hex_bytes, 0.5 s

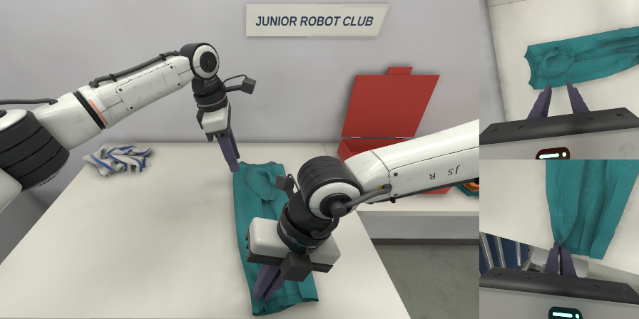R 42 438 138, -25 96 -14, 97 25 -2, 5. L -13 362 423, 25 97 0, 0 0 -100, 40. Base. Head 0 40. Camera 1249, 0 64 76, 100 0 0

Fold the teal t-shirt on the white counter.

81671D82079A80280FF83800800800800800800B09800800800800800
